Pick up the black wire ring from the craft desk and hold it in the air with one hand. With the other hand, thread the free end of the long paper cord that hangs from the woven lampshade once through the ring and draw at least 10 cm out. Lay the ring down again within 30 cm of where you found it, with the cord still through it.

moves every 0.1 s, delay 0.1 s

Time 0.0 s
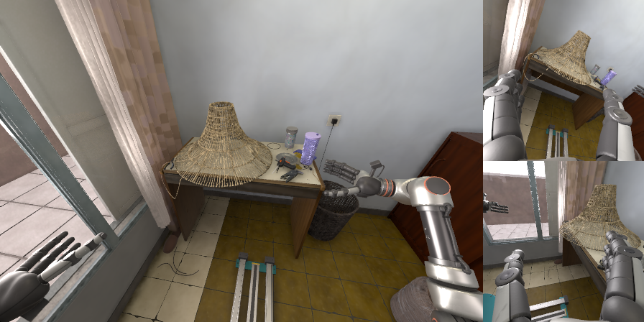C532 R583590371408507538537490592126t500425645i523574647m500574647r477574647e618619272 L402593314524507597589459481126t500576645i523426647m500426647r477426647e433637207 E509533

hold
R500498500 L500498500
R500494500e500494500 L500494500e500494500
R500489500e500488500 L500489500e501488500
R500484500e500483500 L500484500e502483500
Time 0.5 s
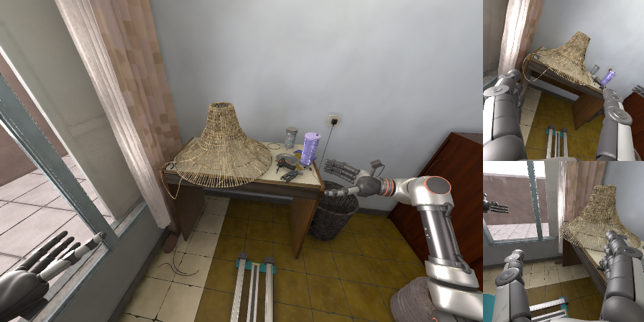C532 R583590371408507538537490592126t500425645i523574647m500574647r477574647e618619272 L403592314524507597589459481126t500576645i523426647m500426647r477426647e432637206 E509533

R500479500e500480500 L500479500e499480500
R500474500e501477501 L500474500e495478500
R500475500e501478501 L499475500e496479500
R500477500e500479501 L499478500e498479500
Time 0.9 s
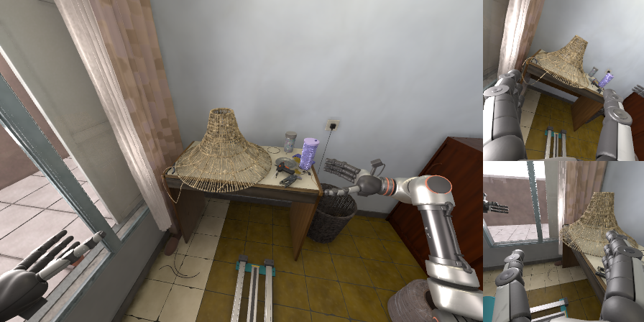C532 R583588371408507538537490592126t500425645i523574647m500574647r477574647e619620272 L403591314524507597589459481126t500576645i523426647m500426647r477426647e431638206 E509533

R500479500e500479500 L500479500e500480500
R500481500e500480499 L501481500e502480500
R500481500e500480500 L500481500e501480500
R500480500e500480500 L500479500e499480500
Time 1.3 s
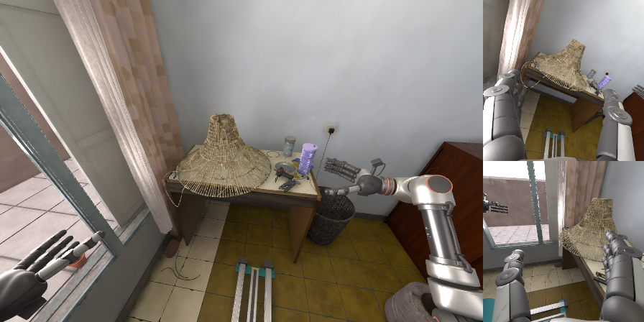C532 R583588371408507538537490592126t500425645i523574647m500574647r477574647e619620272 L403591314524507597589459481126t500576645i523426647m500426647r477426647e431638207 E509533

R500480500e500480500 L500480500e501480500
R500480500e500480500 L500481500e501480500
R500480500e500480500 L500480500e500480500
R500480500e500480500 L500480500e500480500
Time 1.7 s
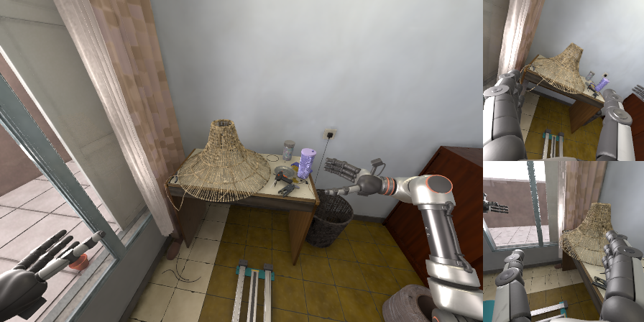C532 R583588371408507538537490592126t500425645i523574647m500574647r477574647e619620272 L402591314524507597589459481126t500576645i523426647m500426647r477426647e431638207 E509533

R500481500e500480500 L500481500e501480500
R500481500e500480500 L500481500e501480500
R500481500e500480500 L500480500e501480500
R500480500e500480500 L500480500e500480500
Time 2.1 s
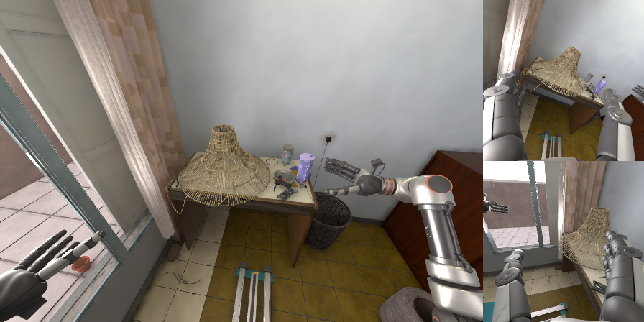C532 R583588371408507538537490592126t500425645i523574647m500574647r477574647e619620272 L402591314524507597589459481126t500576645i523426647m500426647r477426647e431638206 E509533

R500480500e500480500 L500480500e500480500
R500483500e499481499 L500483500e504480500
R500488500e498484498 L500488500e508482500
R500494500e499491499 L500494500e505490500
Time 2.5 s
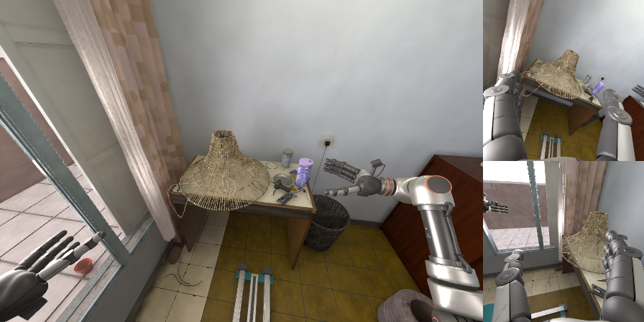C532 R583589371408507538537490592126t500425645i523574647m500574647r477574647e619620272 L403592314524507597589459481126t500576645i523426647m500426647r477426647e432638206 E509533

hold
hold
hold
hold
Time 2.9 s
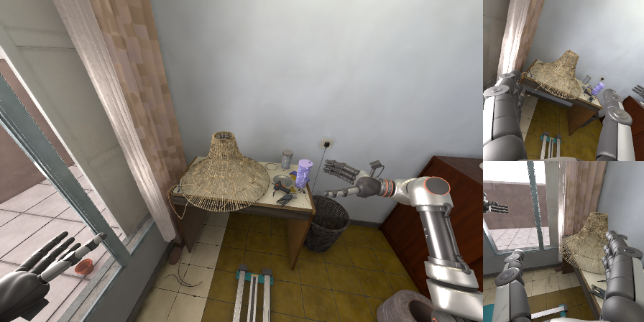C532 R583590371408507538537490592126t500425645i523574647m500574647r477574647e618619271 L402593314524507597589459481126t500576645i523426647m500426647r477426647e433637206 E509533

B501500501
B508500504
B521500509
B535500514
B547500519
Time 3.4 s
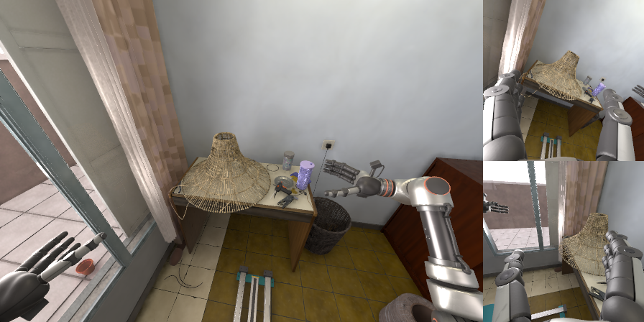C532 R583589371408507538537489592126t500425645i523574647m500574647r477574647e619620274 L403593314524506597589459481126t500576645i523426647m500426647r477426647e433638208 E509533

B555499524
B559497526
B559496526
B556496524
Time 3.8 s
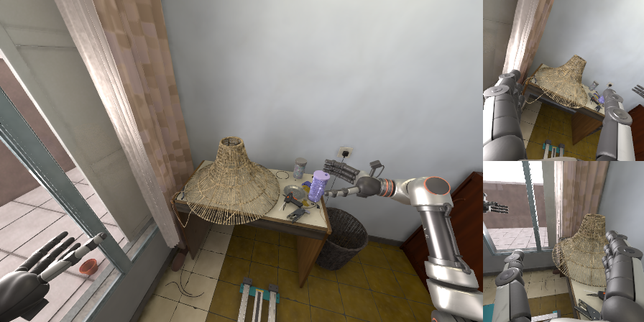C532 R583590371408507538537490592126t500425645i523574647m500574647r477574647e619619271 L402593314524507597589459481126t500576645i523426647m500426647r477426647e433637206 E509533

B550496522
B541495518
B530495514
B517498508
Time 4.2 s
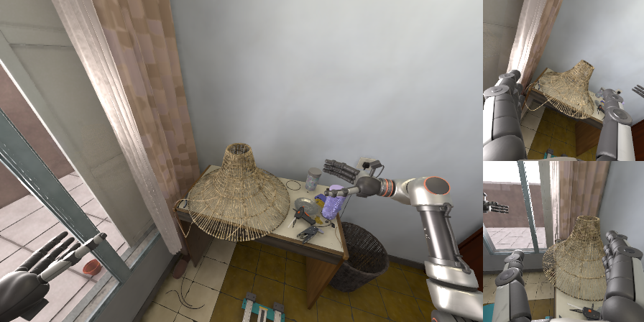C533 R583590371408507538537490592126t500425645i523574647m500574647r477574647e619619270 L403593313524507597589459481126t500576645i523426647m500426647r477426647e433637205 E509533

hold
hold
hold
hold
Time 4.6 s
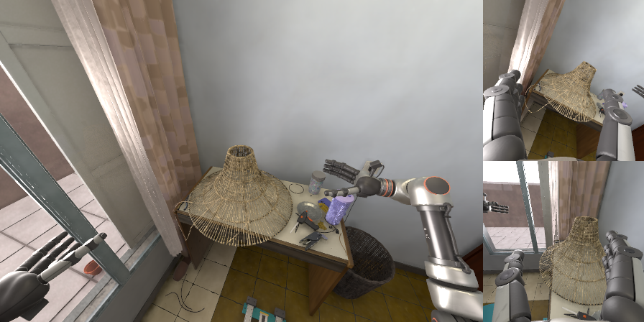C532 R583590371408507538537490592126t500425645i523574647m500574647r477574647e619619272 L403593314524507597589459481126t500576645i523426647m500426647r477426647e433637206 E509533

hold
hold
hold
hold
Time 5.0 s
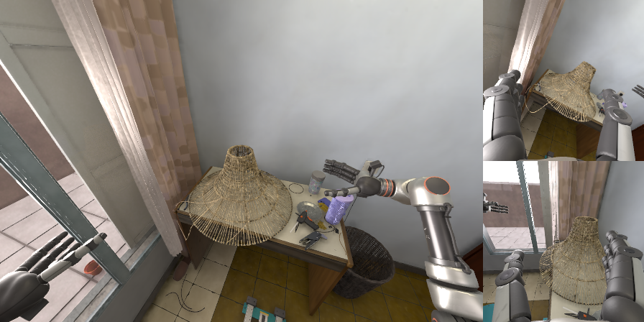C532 R582590371408507538537490592126t500425645i523574647m500574647r477574647e618619271 L402593314524507597589459481126t500576645i523426647m500426647r477426647e432637206 E509533

hold
hold
E493504
E471515
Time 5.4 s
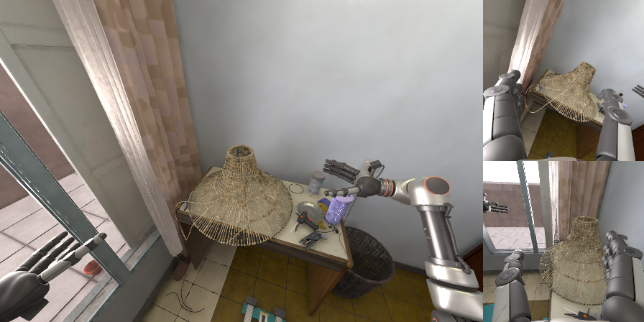C532 R583590371408507538537490592126t500425645i523574647m500574647r477574647e618619272 L402593314524507597589459481126t500576645i523426647m500426647r477426647e433637206 E509533

E442530
E421541
E419542
E440531
